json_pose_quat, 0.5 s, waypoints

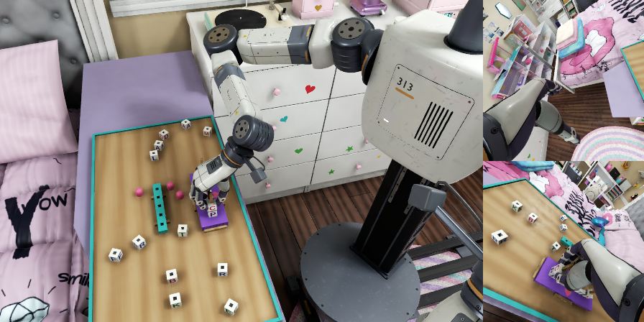R 479 -258 823, 2 0 -100, 92 -40 2, 18, tips 16 31 124, 21 64 126, 5 64 126, -13 59 122, -28 61 110. L 575 244 1093, 0 0 -100, -100 0 0, 96, tips 15 12 123, 21 -106 124, 4 -106 125, -13 -107 122, -28 -104 102. Base. Camera 779 212 1546, -45 -53 -72, -77 64 1
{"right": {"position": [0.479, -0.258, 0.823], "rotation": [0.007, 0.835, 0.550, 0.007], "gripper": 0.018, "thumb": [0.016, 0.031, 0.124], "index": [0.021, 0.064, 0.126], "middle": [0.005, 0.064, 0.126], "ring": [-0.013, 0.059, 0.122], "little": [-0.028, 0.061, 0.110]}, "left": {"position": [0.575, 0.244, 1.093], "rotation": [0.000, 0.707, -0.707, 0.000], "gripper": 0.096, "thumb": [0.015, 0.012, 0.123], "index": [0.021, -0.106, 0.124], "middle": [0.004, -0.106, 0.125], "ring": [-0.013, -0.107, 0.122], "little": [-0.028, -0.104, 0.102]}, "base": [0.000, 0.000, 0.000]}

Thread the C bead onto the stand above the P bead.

{"right": {"position": [0.478, -0.258, 0.818], "gripper": 0.016, "ring": [-0.013, 0.060, 0.122], "little": [-0.028, 0.062, 0.110]}}
